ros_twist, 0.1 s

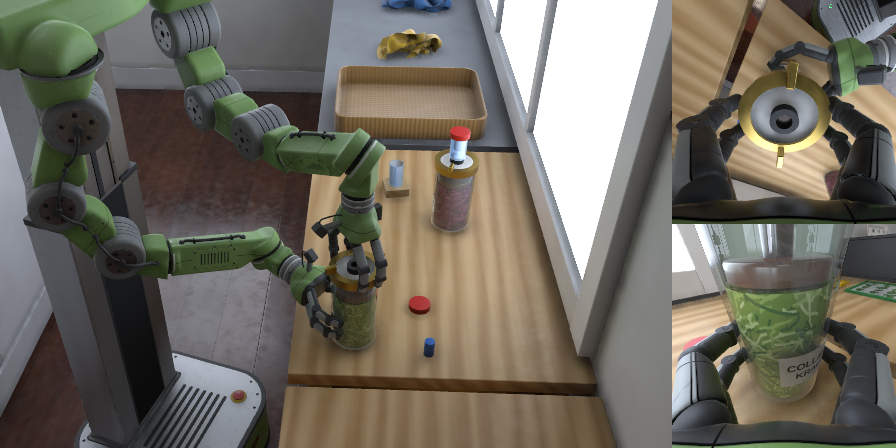R 552 -83 58, 92 -36 -16, -37 -93 -1, 85, tips 18 -53 148, 18 48 147, -18 49 147, -18 -52 147. L 558 -83 183, 0 0 -100, -74 67 1, 90, tips 18 54 147, 18 -52 147, -18 -51 147, -18 53 147. Base. Camera 881 -1112 1111, -26 75 -61, 94 33 0

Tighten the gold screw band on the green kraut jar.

right_twist: {linear: {x: 0.000, y: 0.000, z: 0.000}, angular: {x: 0.00, y: 0.00, z: 0.00}}
right_gripper: {position: 0.070}
right_thumb: {thumb_x: 0.000, thumb_y: 0.000, thumb_z: 0.000}
right_index: {index_x: 0.000, index_y: 0.000, index_z: 0.000}
right_middle: {middle_x: 0.000, middle_y: 0.000, middle_z: 0.000}
right_ring: {ring_x: 0.000, ring_y: 0.000, ring_z: 0.000}
left_twist: {linear: {x: 0.002, y: -0.004, z: -0.004}, angular: {x: -0.05, y: 0.02, z: -1.81}}
left_gripper: {position: 0.074}
left_thumb: {thumb_x: 0.000, thumb_y: 0.000, thumb_z: 0.000}
left_index: {index_x: 0.000, index_y: -0.009, index_z: 0.009}
left_middle: {middle_x: 0.000, middle_y: 0.000, middle_z: 0.000}
left_ring: {ring_x: 0.000, ring_y: 0.001, ring_z: 0.009}
cmd_vel: {linear: {x: 0.000, y: 0.000}, angular: {z: 0.00}}
